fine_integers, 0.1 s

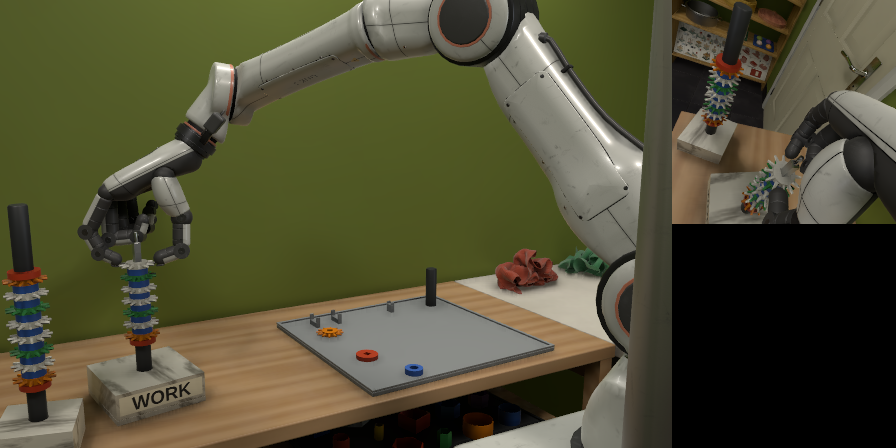R 602 440 207, -12 8 -99, 34 94 3, 26, tips 23 34 156, 23 99 158, 9 62 101, -14 58 89, -31 56 80. Base. Camera -384 588 448, 89 -42 -19, -43 -90 -1
60199,44043,20670,-5173,-29638,-811,2551,2311,3381,15556,2328,9934,15757,906,6189,10141,-1371,5753,8902,-3067,5629,7964,0,0,0

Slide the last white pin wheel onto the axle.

60863,43748,21285,-5177,-29635,-807,3002,2261,3115,15628,2266,10247,15813,906,6185,10508,-1422,5821,9268,-3045,5627,8084,22,-23,0
